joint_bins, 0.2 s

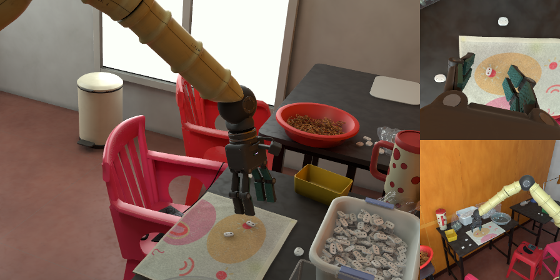R joints 135 15 -2 88 -41 -39 -100, 857 -465 67, 16 -31 -94, -89 -45 0, 70. Torso joints 448. Camera 319 -1402 764, 36 82 -45, 93 -37 7

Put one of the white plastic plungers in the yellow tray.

123 130 127 126 126 132 127 81 128
